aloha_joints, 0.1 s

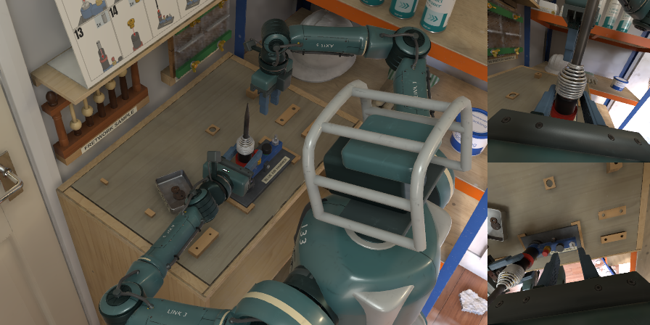R joints 115 59 -107 100 -76 93 38, 454 -309 1074, -1 0 -100, 2 -100 0, 36. L joints 68 19 -92 98 14 2 55, 424 -186 1028, 14 -99 -8, -99 -14 0, 46. Torso joints 418. Base. Camera -122 599 2101, 38 -53 -76, -79 -61 4
[1.186, 0.329, -1.600, 1.709, 0.237, 0.037, 0.953, 0.42, 2.014, 1.029, -1.869, 1.744, -1.326, 1.622, 0.670, 0.32, 0.418, 0.000, 0.000, 0.000]

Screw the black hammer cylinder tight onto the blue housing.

[0.844, 0.261, -1.333, 1.880, -0.040, -0.480, 0.921, 0.42, 2.013, 1.030, -1.870, 1.745, -1.327, 1.620, 0.670, 0.32, 0.419, 0.000, 0.000, 0.000]
